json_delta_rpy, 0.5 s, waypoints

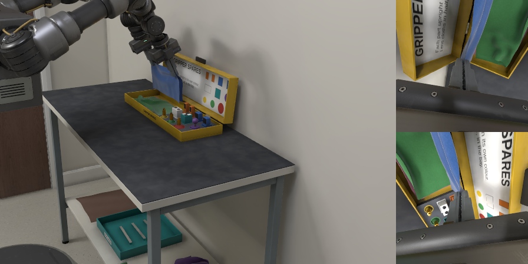R 683 -68 971, 42 -5 -91, 90 -10 42, 2. L 704 121 972, 42 -5 -91, -90 10 -42, 2. Base. Camera -323 -1587 1436, 55 75 -36, 81 -59 2

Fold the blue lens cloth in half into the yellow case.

{"right": {"position": {"x": 4.3, "y": -1.9, "z": -3.7}, "grip": 0.00}, "left": {"position": {"x": 4.8, "y": -1.0, "z": -4.7}, "grip": 0.01}}
